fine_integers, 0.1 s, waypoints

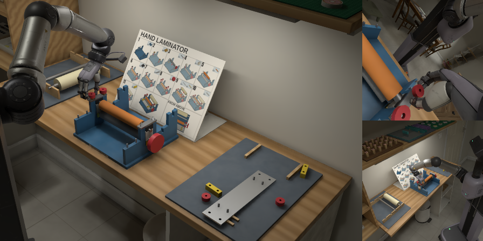R 396 -365 1000, 0 0 -100, -60 80 0, 29, tips 13 18 105, 20 60 105, 5 60 106, -8 33 55. Base. Camera -1004 -232 1779, 80 -27 -54, -30 -95 2
39589,-36452,100031,-9910,29798,-12,2908,1287,1833,10483,1991,5983,10497,504,6019,10557,-826,3340,5509,0,0,0

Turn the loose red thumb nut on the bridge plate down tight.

39549,-36591,100100,-10089,29736,-14,2985,1265,1846,10471,1994,5972,10491,501,6026,10554,-830,3365,5459,17,28,4
